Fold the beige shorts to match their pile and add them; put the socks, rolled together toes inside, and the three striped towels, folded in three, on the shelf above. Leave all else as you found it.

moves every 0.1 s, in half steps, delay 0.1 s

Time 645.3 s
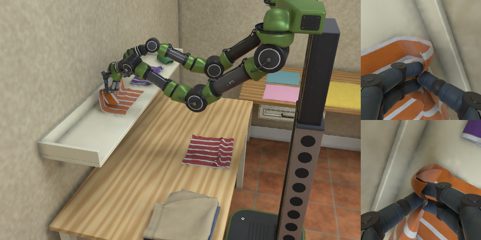C530 R419679692452586514586544527000t500495641i512507644m488506644e543667679 L405678643452587514442456569000t500506641i512494644m488493644e518667592

R527506496 L527506496499500504500
R529508496501500504500 L529508496501500504500
R529508496501500504500 L529508496501500504500
R529508496501500506500 L529508496501500504500
R527508496 L527508496501500506500
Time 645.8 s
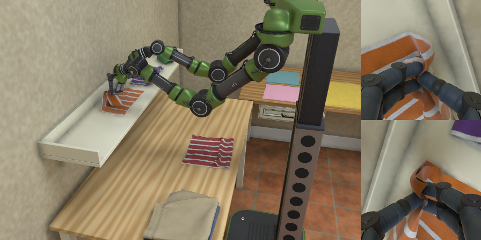C530 R426681691449585515584546528000t500495641i512507644m488506644e549674678 L412681642450585515443454568000t500506641i512494644m488493644e524674591

R519504497501500504500 L519506497
hold
hold
R502500500
hold
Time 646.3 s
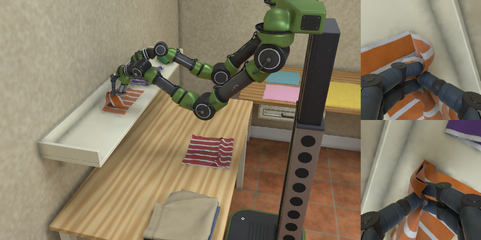C530 R427681690447584515583547528000t500495641i512507644m488506644e551676678 L414682642448584515444453568000t500506641i512494644m488493644e526677590

hold
hold
hold
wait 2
R498492502500500498500 L498492502496502499500
R491486503 L493486503492502499500
